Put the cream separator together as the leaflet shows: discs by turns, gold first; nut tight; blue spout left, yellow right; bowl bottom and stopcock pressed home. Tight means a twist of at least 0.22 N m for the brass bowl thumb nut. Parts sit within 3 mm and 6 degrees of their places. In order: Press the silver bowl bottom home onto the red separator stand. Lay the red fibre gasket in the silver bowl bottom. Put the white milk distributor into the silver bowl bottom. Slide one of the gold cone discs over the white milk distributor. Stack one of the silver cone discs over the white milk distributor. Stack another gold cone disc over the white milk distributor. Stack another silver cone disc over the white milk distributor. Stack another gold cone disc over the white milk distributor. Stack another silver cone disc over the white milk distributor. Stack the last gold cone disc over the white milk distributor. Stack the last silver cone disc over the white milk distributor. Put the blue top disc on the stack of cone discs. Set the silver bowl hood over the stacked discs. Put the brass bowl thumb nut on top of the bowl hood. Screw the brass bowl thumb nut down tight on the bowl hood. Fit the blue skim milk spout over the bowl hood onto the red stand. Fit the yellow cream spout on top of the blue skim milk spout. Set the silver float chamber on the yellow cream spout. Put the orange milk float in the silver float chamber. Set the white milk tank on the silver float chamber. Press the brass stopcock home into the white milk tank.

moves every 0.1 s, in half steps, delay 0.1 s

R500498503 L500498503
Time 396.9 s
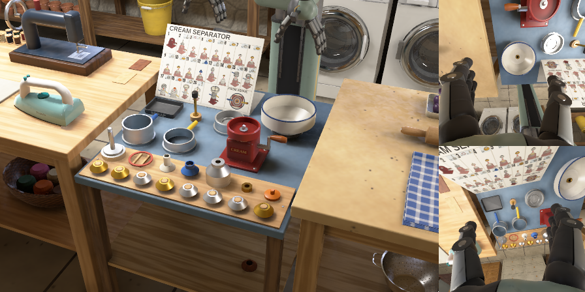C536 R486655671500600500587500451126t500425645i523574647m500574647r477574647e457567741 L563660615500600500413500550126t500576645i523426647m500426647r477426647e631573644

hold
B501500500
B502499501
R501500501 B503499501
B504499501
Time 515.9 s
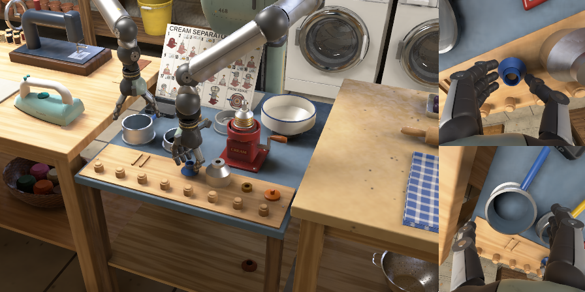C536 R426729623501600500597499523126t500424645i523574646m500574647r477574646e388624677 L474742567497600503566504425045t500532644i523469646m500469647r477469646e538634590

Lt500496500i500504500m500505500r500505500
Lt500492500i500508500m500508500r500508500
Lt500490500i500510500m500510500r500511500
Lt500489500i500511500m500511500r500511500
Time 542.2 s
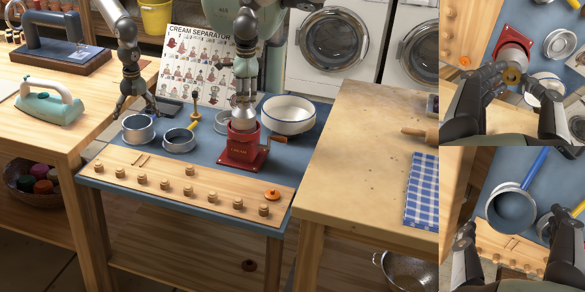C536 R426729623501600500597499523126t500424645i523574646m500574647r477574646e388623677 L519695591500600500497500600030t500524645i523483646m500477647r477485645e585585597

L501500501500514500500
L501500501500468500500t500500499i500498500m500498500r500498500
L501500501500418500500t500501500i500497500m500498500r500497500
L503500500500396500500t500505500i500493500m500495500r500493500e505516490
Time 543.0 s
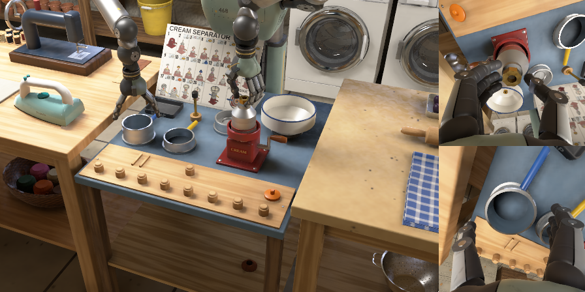C536 R426729623501600500597499523126t500424645i523574646m500574647r477574646e388623677 L519695591500600500412500548044t500532645i523473647m500470647r477474646e587590594

L503500503500392500500
L501498501500392500500i500499500r500499500e500514492
L501498501500390500500
L501498501500388500500
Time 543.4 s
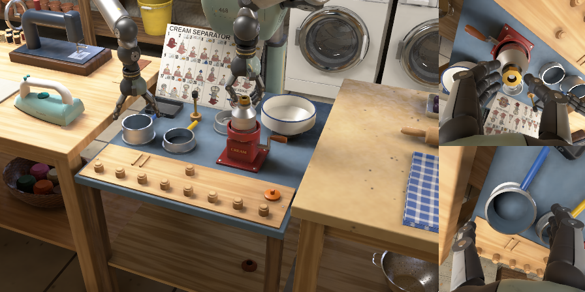C536 R426729623501600500597499523126t500424645i523574646m500574647r477574646e388623677 L519695591499600500405500468042t500530645i523472647m500471647r477472646e588593592

L501500501500390500500e500514492
L501500501500390500500
L503498503500390500500
L503498503500390500500e500514494
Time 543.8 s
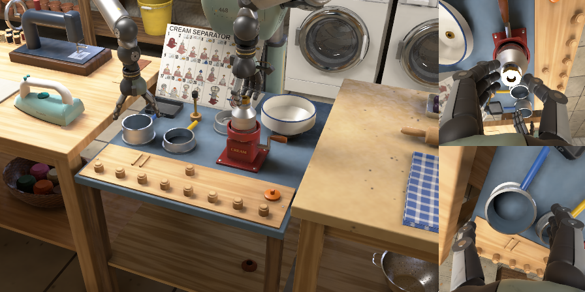C536 R426729623501600500597499523126t500424645i523574646m500574647r477574646e388623677 L519695591499600500460500408041t500530645i523472647m500471647r477472646e589596591

L501500501500390500500
L501500501500388500500
L501498501500392500500e499512493
L501498501500390500500
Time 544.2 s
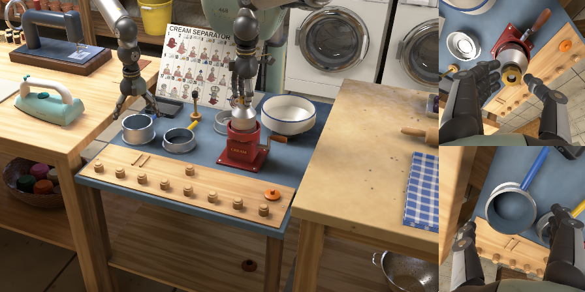C536 R426729623501600500597499523126t500424645i523574646m500574647r477574646e388623677 L519695591499600500541500409041t500530645i523472647m500471647r477472646e590599589

L501500501500390500500e494492503
L501500501500390500500e494488505
L501498501500390500500
L501498501500390500500e503512494
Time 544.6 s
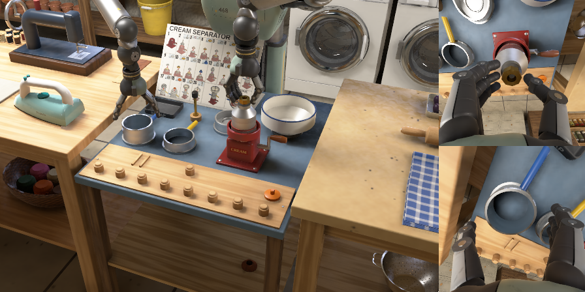C536 R426729623501600500597499523126t500424645i523574646m500574647r477574646e388623677 L519695591500600500591500459041t500530645i523472647m500471647r477472646e589598590

L503498500500390500500e500504497
L503498503500390500500e497490503
L503500503500392500500
L501498501500390500500e500506497
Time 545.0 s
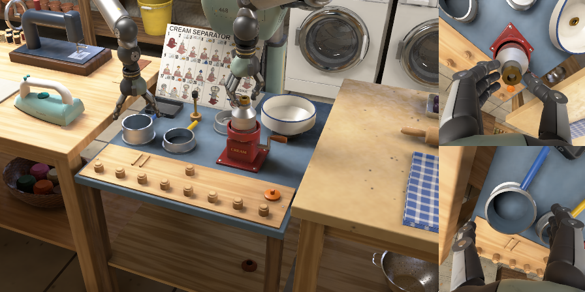C536 R426729623501600500597499523126t500424645i523574646m500574647r477574646e388623677 L519695591500600500588500548041t500530645i523472647m500471647r477472646e589599589

L501498501499398501500
L501500501499436501500
L501500501500476500500
hold
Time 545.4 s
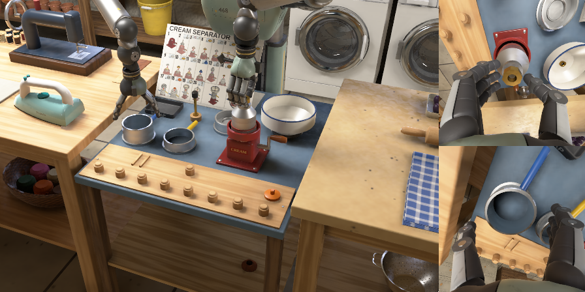C536 R426729623501600500597499523126t500424645i523574646m500574647r477574646e388623677 L519695591500600500554500584041t500530645i523472647m500471647r477472646e590600589

hold
L503498503500510500500t500498500i500502500m500502500r500501500
L503498503500520500500t500494500i500506500m500506500r500505500
L501498501500524500500t500491500i500509500m500509500r500508500
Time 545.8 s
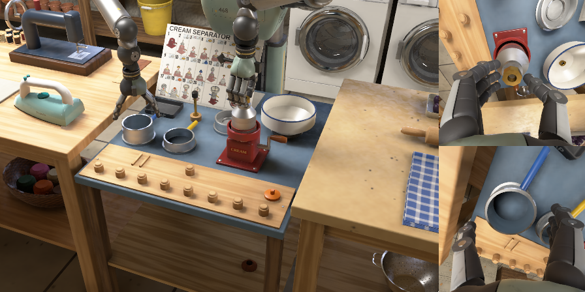C536 R426729623501600500597499523126t500424645i523574646m500574647r477574646e388623677 L519695591500600500560500580038t500529645i523474647m500473647r477473646e589600589

L501500501500528500500t500489500i500511500m500511500r500510500
L501500501500556500500t500495500i500505500m500501500r500510500e498490504
L501500501499588501500t500501499i500506500r500505500
L501500501500602500500t500498499i500501500m500504499r500501500
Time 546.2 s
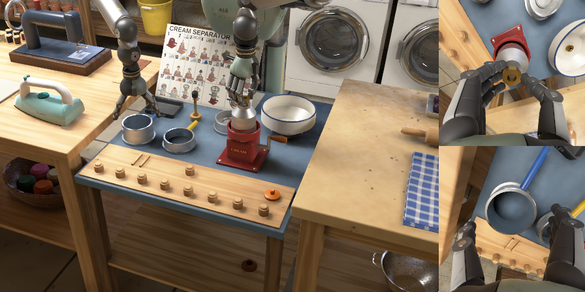C536 R426729623501600500597499523126t500424645i523574646m500574647r477574646e388624677 L519695591500600499588501548031t500525646i523483647m500476648r477484646e589598590

L500498500500602500500t500493498i500502499m500506498e494486505
L501498501500602500500t500489497i500502499m500508498r500501499
L501498501500604500500t500488497i500503499r500502499
L501498501500604500500m500508498e494486505
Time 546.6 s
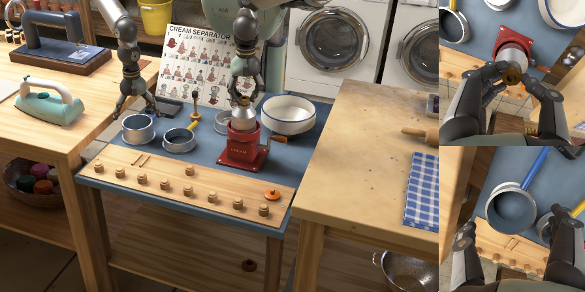C536 R426729623501600500597499523126t500424645i523574646m500574647r477574646e388623677 L519695591500600500596500474030t500524645i523485646m500476647r477484646e589596591

L501498501500604500500t500490497
L500498503500604500500m500509498
L500498503500604500500m500510498e491486508
L500498503500606500500
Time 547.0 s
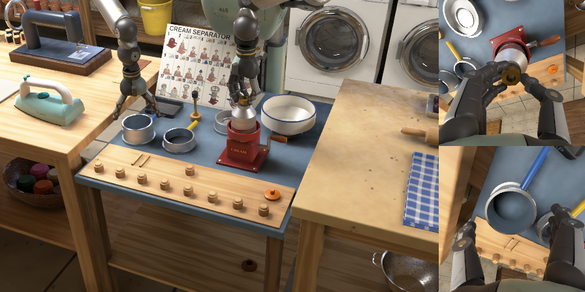C536 R426729623501600500597499523126t500424645i523574646m500574647r477574646e389623677 L519695591499600500558500419030t500523645i523486646m500476648r477485646e588594592

L501498504500604500500
L501498504500604500500e491486508
L501500504500602500500
L503498503499602501500
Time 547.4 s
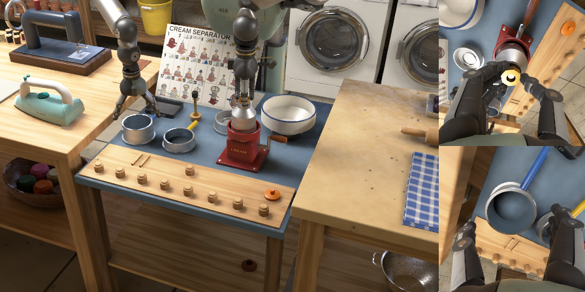C536 R426729623501600500597499523126t500424645i523574646m500574647r477574646e388623677 L519695591500600500474500404029t500523645i523486646m500476648r477485646e587590594

L503498503499602501500e491484508
L503500503499606499500
L503498503499604499500
L504498502500604500500e501506499
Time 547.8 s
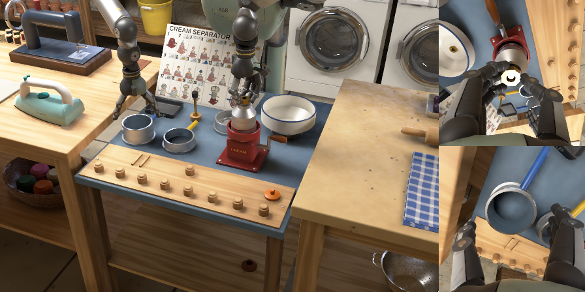C536 R426729623501600500597499523126t500424645i523574646m500574647r477574646e388623677 L519695591500600500419500441029t500523645i523487646m500476648r477485646e585587596

L504500502500604500500
L504498502500604500500
L504498502499604501500
L503500500499604501500e504510493
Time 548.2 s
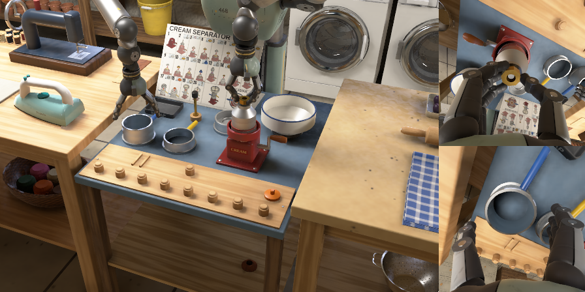C536 R426729623501600500597499523126t500424645i523574646m500574647r477574646e388623677 L519695591500600500403500525029t500523645i523487646m500476648r477485646e585586597

L504498499500602500500
L504498499500602500500
L503500500500604500500e499500499
L501498499500604500500e502508493
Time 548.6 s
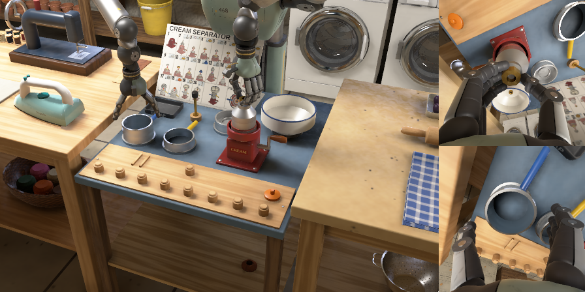C536 R426729623501600500597499523126t500424645i523574646m500574647r477574646e389623677 L519695591500600500449500586029t500523645i523487646m500476648r477485646e585587596

L501498499500596500500
L501500499499560501500
L501498499499522501500
L501498499
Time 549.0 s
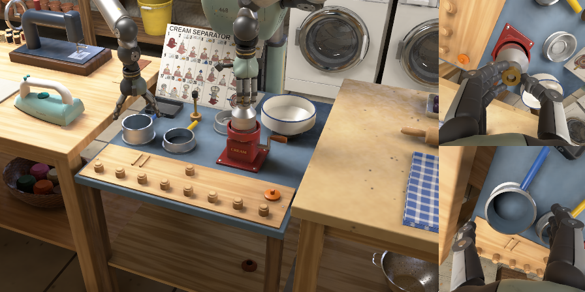C536 R426729623501600500597499523126t500424645i523574646m500574647r477574646e389623677 L519695591500600499492501600029t500523645i523487646m500476648r477485646e586587596

hold
L501498499500502500500t500493498m500507498
L501498499500510500500t500498499m500502499
L501498499500518500500t500501500m500499500
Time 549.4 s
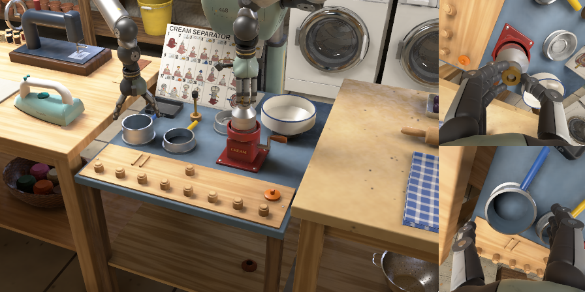C536 R426729623501600500597499523126t500424645i523574646m500574647r477574646e389623677 L519695591500600500496500600030t500524645i523487646m500476648r477485646e585587596

L501498499500520500500i500499500r500499500
L500498500500512500500i500498500m500499500r500498500
L501500501500466500500t500500499m500498500
L504500502500418500500t500502499i500496500m500497500r500496500e504512493
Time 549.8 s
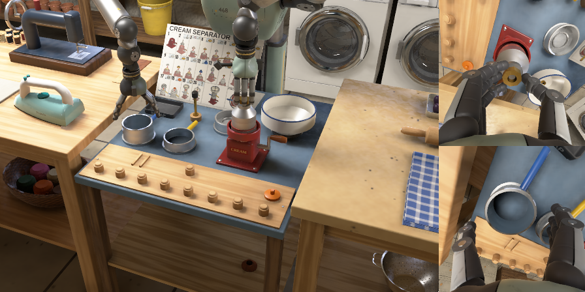C536 R426729623501600500597499523126t500424645i523574646m500574647r477574646e389623677 L519695591500600500494500600034t500526646i523485646m500475648r477484646e585587596

L503498500499396501500t500506499i500491500m500494499r500491500
L501498501499390501500t500507500i500488501m500496499r500490501
L500500503501390501500i500490501m500499499r500492501e505516490
L503500503501390501500t500501500r500495501
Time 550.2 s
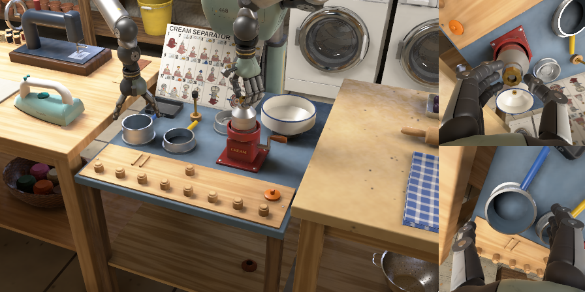C536 R426729623501600500597499523126t500424645i523574646m500574647r477574646e388624677 L519696591499600500425500566044t500532645i523474646m500470647r477474646e587590594

L501498501500388500500t500499500
L501498501500390500500
L501498501500392500500i500499500e500512492
L503500503500392500500t500499500
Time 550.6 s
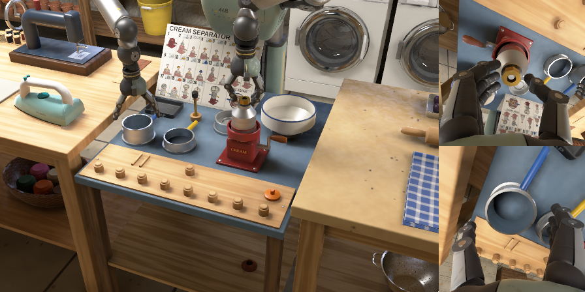C536 R426729623501600500597499523126t500424645i523574646m500574647r477574646e388623677 L519695591499600500401499488043t500531645i523472647m500471647r477472647e588594592

L501500501500390500500
L503500503500390500500e500514494
L501498501500390500500
L501498501500390500500
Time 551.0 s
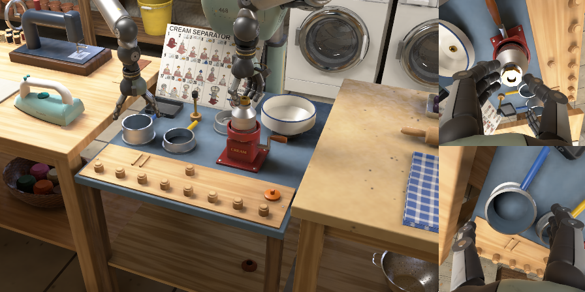C536 R426729623501600500597499523126t500424645i523574646m500574647r477574646e388624677 L519696591500600500442499419042t500531645i523472647m500471647r477472647e589597591

L501498501500390500500e500512492
L503500500500390500500
L501498501500390500500
L503500503500388500500e500508497
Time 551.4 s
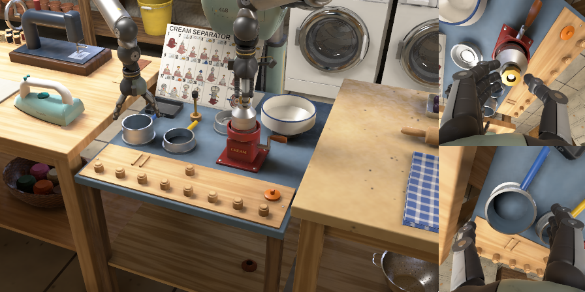C536 R426729623501600500597499523126t500424645i523574646m500574647r477574646e388623677 L519695591500600500521500402042t500531645i523472647m500471647r477472647e589600589

L501498501500390500500e494488505
L500498503500392500500e496490504
L501498501500392500500
L501498501501392501500e503514494
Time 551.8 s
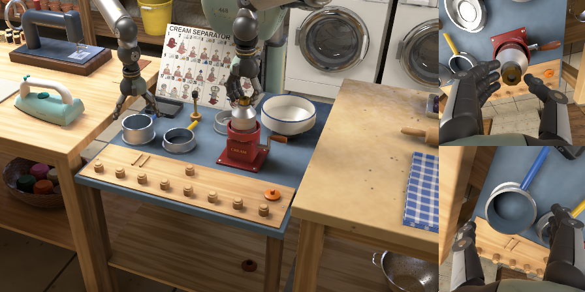C536 R426729623501600500597499523126t500424645i523574646m500574647r477574646e388624677 L519695591500600500586500449042t500531645i523472647m500471647r477472647e589599589

L503500500501390501500e499494501
L504500502500390500500e496490504
L503498503499388499500
L500498503500390500500e500512494
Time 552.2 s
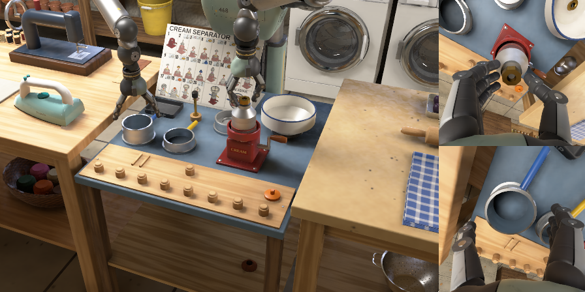C536 R426729623501600500597499523126t500424645i523574646m500574647r477574646e388623677 L519696591500600500598500519042t500531645i523472647m500471647r477472647e589598590

L500498500499388501500
L503500500500398500500
L503500503500438500500
L503498503500476500500
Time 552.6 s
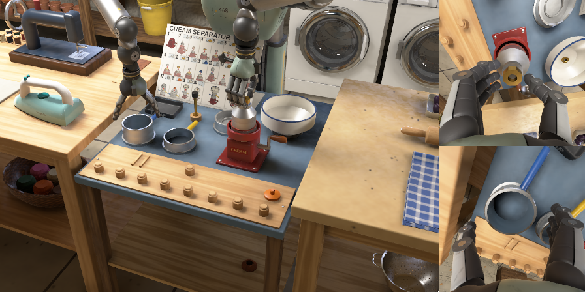C536 R426729623501600500597499523126t500424645i523574646m500574647r477574646e388623677 L519696591500600500555500583042t500531645i523472647m500471647r477472647e590602588

hold
hold
L501500501500510500500t500498500i500502500m500502500r500502500
L501500501500518500500t500495500i500505500m500505500r500506500e499494501
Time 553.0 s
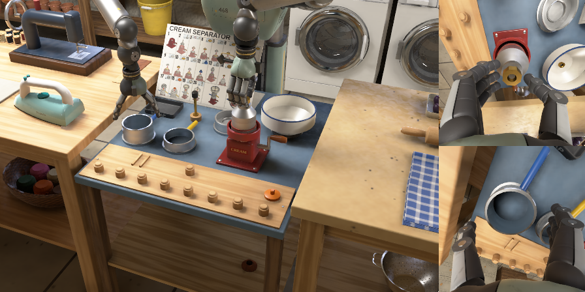C536 R426729623501600500597499523126t500424645i523574646m500574647r477574646e388623677 L519695591500600500556500583042t500530645i523472647m500471647r477472647e590602588

L501498501500522500500t500491500i500509500m500508500r500509500
L501498501500528500500t500489500i500511500m500510500r500511500
L501500501500554500500t500489500i500507500m500511500r500506500
L501500501499586501500t500501500i500505500m500500499r500506500e496490504
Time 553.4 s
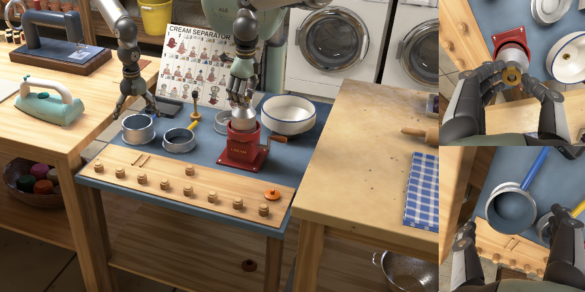C536 R426729623501600500597499523126t500424645i523574646m500574647r477574646e388623677 L519695591500600500576500565029t500524646i523482647m500477648r477483647e589601589

L501500501499600501500t500496499i500500499m500503499r500501500
L501500501500606500500t500493497i500501499m500505498r500502499
L501500501500606500500t500489496i500502499m500507498r500502498e494488505
L501500501500604500500
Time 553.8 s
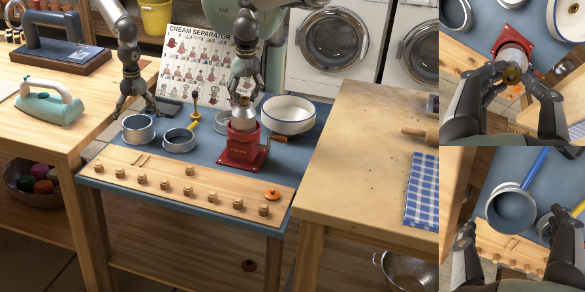C536 R426729623501600500597499523126t500424645i523574646m500574647r477574646e389623677 L519696591499600500600500494029t500524645i523484646m500476647r477486646e589598590

L501498501500604500500t500491497
L499498501500604500500m500508498e493486507
L500500503500604500500t500492498
L500498503500604500500
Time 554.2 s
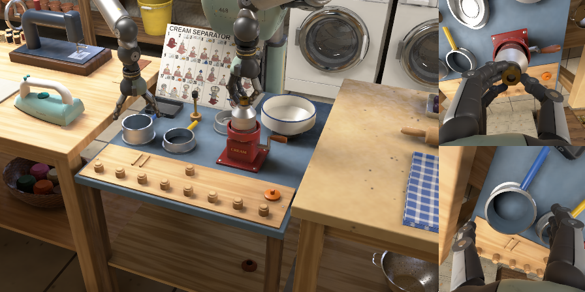C536 R426729623501600500597499523126t500424645i523574646m500574647r477574646e389623677 L519696591499600500566500425029t500523645i523485646m500476647r477487645e589595591

L500498503500604500500e493486507
L501500504499604501500
L501498504499604501500
L503498503499604499500e490484507
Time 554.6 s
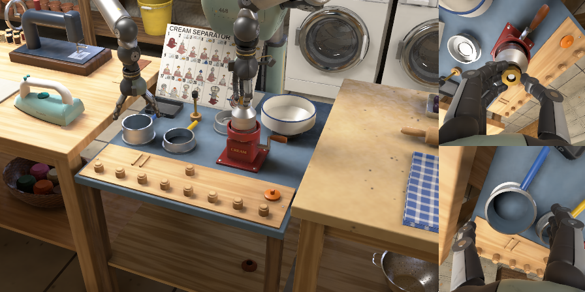C536 R426729623501600500597499523126t500424645i523574646m500574647r477574646e388624677 L519696591499600500495500400029t500523645i523485646m500476647r477487645e588593593

L503500503499606499500
L503500503500604500500e491486508
L503498503500606500500
L504498502500604500500
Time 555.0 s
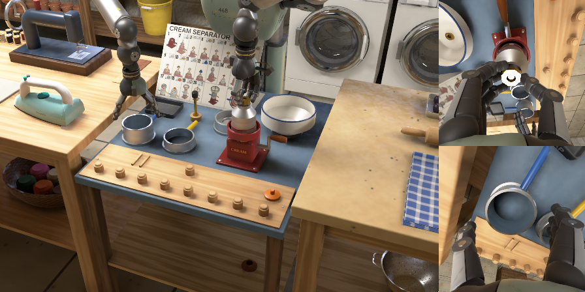C536 R426729623501600500597499523126t500424645i523574646m500574647r477574646e388624677 L519696591500600500425500434029t500523645i523485646m500476647r477487645e586589595

L504500502500602500500e491486508
L504500502500604500500
L504498502499602501500e499508496
L503498500499606501500
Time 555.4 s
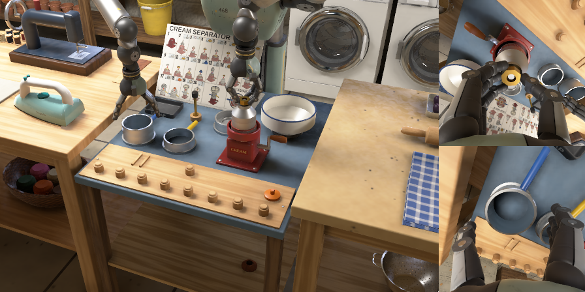C536 R426729623501600500597499523126t500424645i523574646m500574647r477574646e388623677 L519696591500600500400500505029t500523645i523485646m500476647r477487645e585587596

L503500500500604500500
L503500500500604500500e496500498
L503498500500604500500e502508496
L504498499499606501500
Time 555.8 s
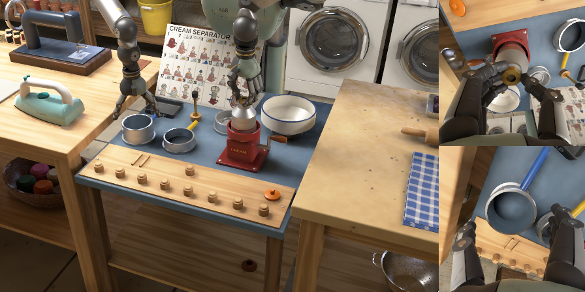C536 R426729623501600500597499523126t500424645i523574646m500574647r477574646e389623677 L519696591500600500426500567029t500523645i523485646m500476647r477487645e585587596

L503500500499604501500
L501498499500596500500
L501498499500560500500
L501500499500522500500
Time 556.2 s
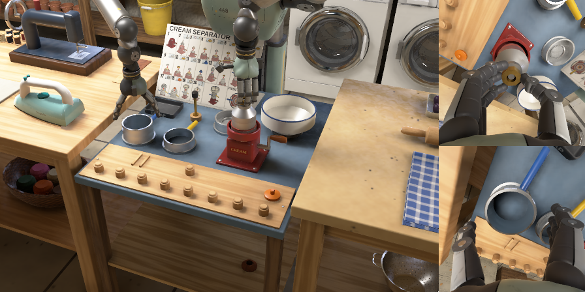C536 R426729623501600500597499523126t500424645i523574646m500574647r477574646e389624677 L519696591500600500491500600029t500523645i523485646m500476647r477487645e585586596

hold
L501498499499500501500
hold
hold
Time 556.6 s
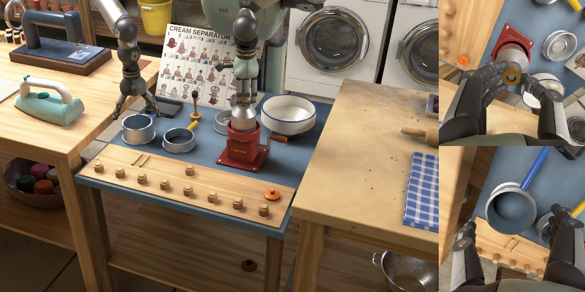C536 R426729623501600500597499523126t500424645i523574646m500574647r477574646e389624677 L519696591500600500493500600029t500523645i523485646m500476647r477487645e585586597

L501498499500508500500t500494498m500506499
L501498499500518500500t500498500m500502500
L501498499500522500500t500501500m500499500
Li500499500r500499500
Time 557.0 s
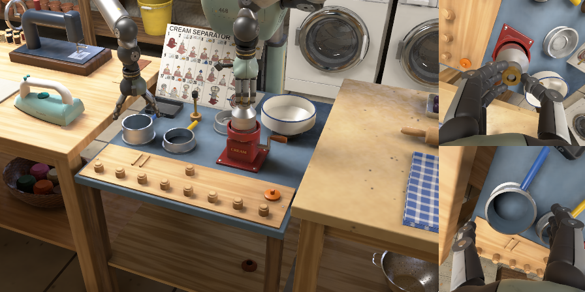C536 R426729623501600500597499523126t500424645i523574646m500574647r477574646e388624677 L519696591500600500504500600031t500525646i523485646m500476647r477487645e585586597

L500500500499466501500i500498500m500499500r500498500e496500498
L501500501499418501500t500500499m500499500r500498500
L501498501500396500500t500502500i500496500m500497500r500496500
L501498501500388500500t500506500i500491501m500493500r500490501
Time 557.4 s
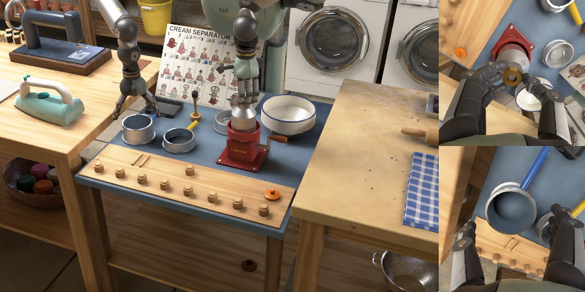C536 R426729623501600500597499523126t500424645i523574646m500574647r477574646e388623677 L519696591499600499466500594033t500526645i523483646m500475647r477485645e585586596

L501500501500390500500t500507499i500489500r500489501e505516490
L504500502500390500500t500504499i500492500m500497499r500491501
L501498501500392500500t500501499i500495500m500501499
L501498501500388500500t500499500m500502500r500497501e502514490
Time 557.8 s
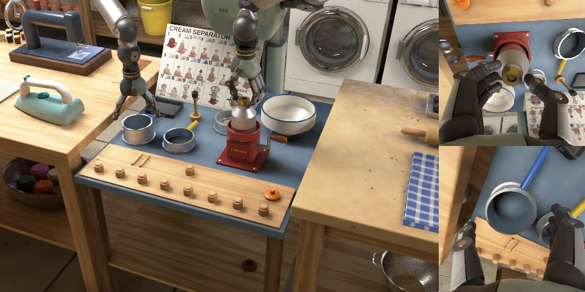C536 R426729623501600500597499523126t500424645i523574646m500574647r477574646e388624677 L519696591500600500404500529044t500531645i523473646m500470647r477474646e587591593

L501500501500390500500m500502500
L501500501500390500500
L501498501500390500500e503514492
L503498503500390500500
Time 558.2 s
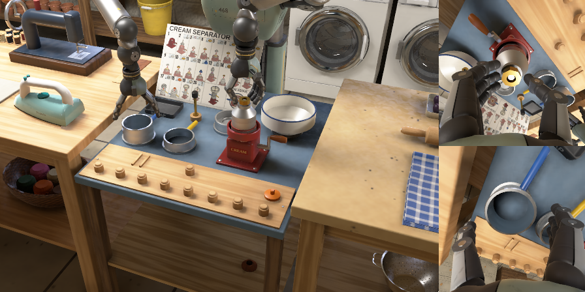C536 R426729623501600500597499523126t500424645i523574646m500574647r477574646e388623677 L519696591500600500409500459042t500531645i523472646m500471647r477472647e588594592

L503498503499390501500
L503500503500390500500e502514493
L501500501500390500500
L501498501500392500500
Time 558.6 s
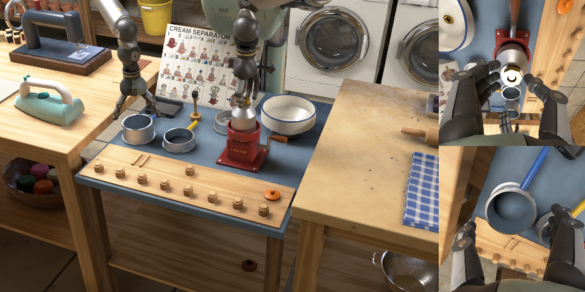C536 R426729623501600500597499523126t500424645i523574646m500574647r477574646e388623677 L519696591500600500479500402042t500531645i523472646m500471647r477472647e589597590

L501498501500388500500e502514493
L503498500500390500500
L501498501500392500500
L501500501500388500500e499506496
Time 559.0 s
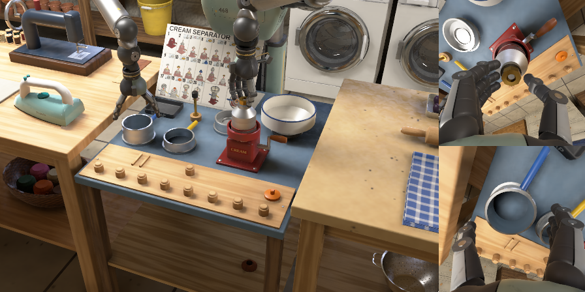C536 R426729623501600500597499523126t500424645i523574646m500574647r477574646e389623677 L519696591500600500559500419042t500531645i523472646m500471647r477472647e589600589

L501500501500390500500e494486505
L500498503500390500500
L501498504500388500500e500506497
L501500501499388501500
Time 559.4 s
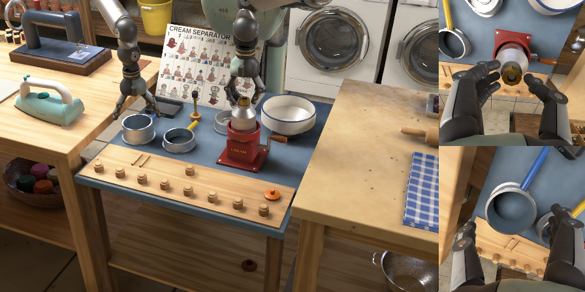C536 R426729623501600500597499523126t500424645i523574646m500574647r477574646e388623677 L519696591500600500599500489042t500531645i523472646m500471647r477472647e589600589

L503500500500392500500e499494501
L501498501501392501500e497488506
L501496501500390500500
L503498503500396500500
